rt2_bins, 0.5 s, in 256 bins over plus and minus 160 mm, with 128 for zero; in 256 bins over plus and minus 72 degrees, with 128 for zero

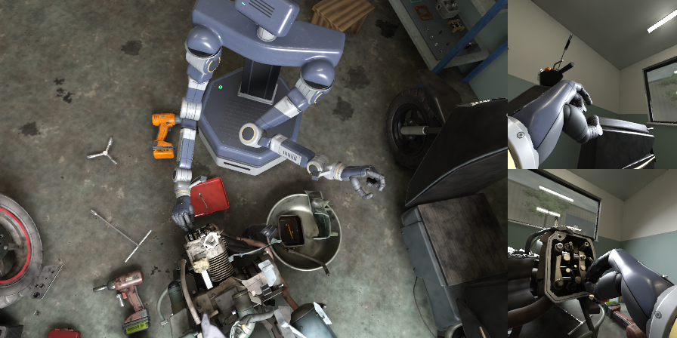R 642 -96 288, 70 57 -43, 61 -16 78, 4, tips 15 37 124, 24 57 126, 6 54 125, -10 40 58, -21 40 53. L 453 484 677, 66 75 4, 41 -32 -86, 12, tips 18 -28 106, 17 -66 108, 6 -43 74, -10 -40 66, -22 -39 60. Base. Camera 881 62 1641, -38 1 -92, -24 97 11

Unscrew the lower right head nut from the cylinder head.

0 128 127 128 49 92 187 255 127 128 128 128 127 127 128 128 128 128 129 127 128 129 127 128 128 128 128 128 128 221 128 128 128 128 128 128 128 128 128 128 128 128 128 128 128 128 128 128
